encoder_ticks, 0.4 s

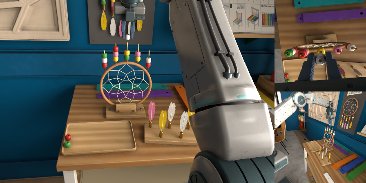R joints 23 43 9 53 -9 70 11, 716 -231 366, 23 -11 -97, -44 -90 0, 21. Torso joints 525. Base. Camera -22 242 590, 71 -52 -48, -56 -82 5
2309,2540,2151,2653,1945,2839,2178,21,525,0,0,2048

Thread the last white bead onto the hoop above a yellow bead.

2308,2548,2150,2644,1944,2838,2177,10,525,0,0,2048
